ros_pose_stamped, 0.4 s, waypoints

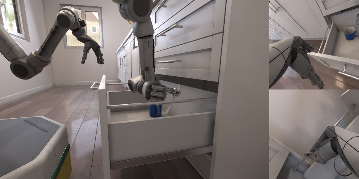R 453 -510 213, 10 -99 -12, -99 -10 1, 0, tips 16 38 134, 19 52 135, 7 48 68, -11 47 60. L 484 -48 340, 0 0 -100, -100 0 0, 104, tips 9 10 133, 25 -112 135, 7 -113 135, -11 -113 131. Camera -10 -636 308, 83 53 -18, 54 -84 -2
right_pose: {position: {x: 0.4526, y: -0.5096, z: 0.2125}, orientation: {x: 0.558, y: -0.500, z: 0.488, w: 0.448}}
right_gripper: {position: 0.0000}
right_thumb: {thumb_x: 0.0164, thumb_y: 0.0376, thumb_z: 0.1339}
right_index: {index_x: 0.0189, index_y: 0.0522, index_z: 0.1347}
right_middle: {middle_x: 0.0067, middle_y: 0.0485, middle_z: 0.0677}
right_ring: {ring_x: -0.0106, ring_y: 0.0468, ring_z: 0.0601}
left_pose: {position: {x: 0.4843, y: -0.0481, z: 0.3395}, orientation: {x: -0.707, y: 0.707, z: 0.002, w: 0.000}}
left_gripper: {position: 0.1037}
left_thumb: {thumb_x: 0.0088, thumb_y: 0.0099, thumb_z: 0.1331}
left_index: {index_x: 0.0249, index_y: -0.1125, index_z: 0.1348}
left_middle: {middle_x: 0.0065, middle_y: -0.1125, middle_z: 0.1353}
left_ring: {ring_x: -0.0114, ring_y: -0.1133, ring_z: 0.1313}

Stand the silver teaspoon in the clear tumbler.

right_pose: {position: {x: 0.4541, y: -0.5146, z: 0.2119}, orientation: {x: 0.564, y: -0.477, z: 0.499, w: 0.453}}
right_thumb: {thumb_x: 0.0174, thumb_y: 0.0446, thumb_z: 0.1319}
right_index: {index_x: 0.0199, index_y: 0.0442, index_z: 0.1317}
right_middle: {middle_x: 0.0066, middle_y: 0.0485, middle_z: 0.0676}
right_ring: {ring_x: -0.0107, ring_y: 0.0468, ring_z: 0.0600}
left_pose: {position: {x: 0.4844, y: -0.0479, z: 0.3395}, orientation: {x: -0.707, y: 0.707, z: 0.001, w: 0.000}}
